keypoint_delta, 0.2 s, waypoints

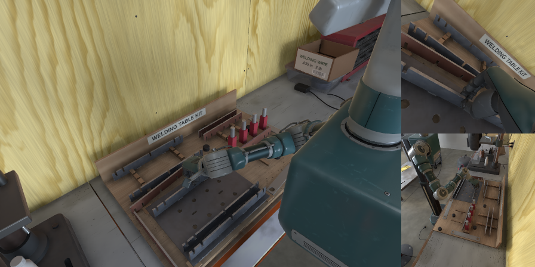R -74 685 592, -8 99 11, -62 -14 77, 0, tips 15 38 124, 24 52 126, 7 54 125, -10 43 56, -22 41 51. Base. Camera 749, -4 62 79, 100 6 0

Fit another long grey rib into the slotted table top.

R500502500t502518493i498491496m499493496r500499500l501500500 B500500500
